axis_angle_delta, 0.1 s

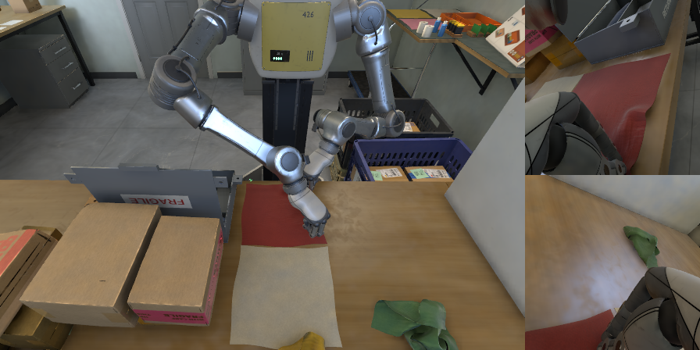R 635 53 23, 0 1 -100, 71 70 1, 0, tips 17 41 135, 18 55 135, 7 47 80, -11 43 71. L 459 51 15, 1 -1 -100, -71 71 -1, 0, tips 18 -46 133, 18 -58 134, 7 -48 68, -11 -46 60. Base. Camera 1099 -71 682, -72 -3 -69, -3 100 -1

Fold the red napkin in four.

right position: 0.3 0.4 0.0; rotation: -0.88 0.47 0.00 1.2; thumb: 0.0 -0.2 -0.1; index: -0.1 0.7 0.0; middle: 0.0 0.0 0.1; ring: 0.0 0.0 0.0
left position: 0.0 0.0 -0.1; thumb: 0.0 -0.7 -0.2; index: 0.1 0.7 -0.2; middle: 0.0 0.0 0.0; ring: 0.0 0.0 0.0
base: 0.0 0.0 0.0
